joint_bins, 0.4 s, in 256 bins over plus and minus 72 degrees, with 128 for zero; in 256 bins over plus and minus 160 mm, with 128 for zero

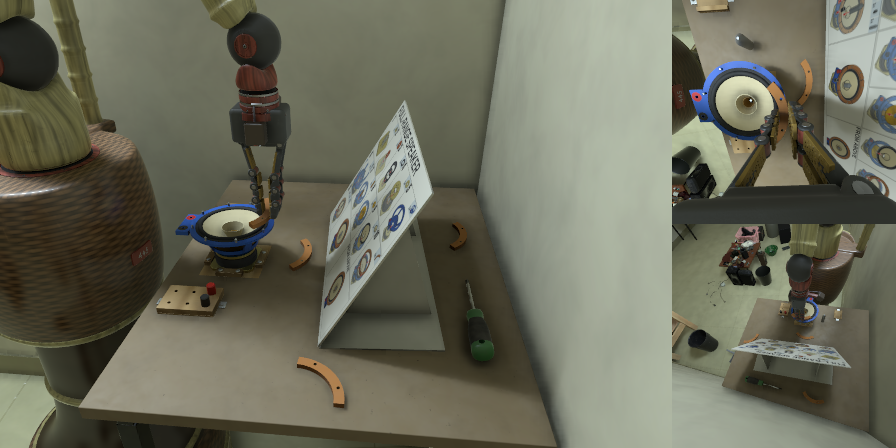R joints -5 2 39 107 -1 31 85, 469 40 130, 0 -1 -100, 98 19 0, 14. Torso joints 244. Camera 828 -681 539, -26 83 -49, 95 30 -1

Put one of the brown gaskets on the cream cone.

127 129 129 128 128 125 128 18 128
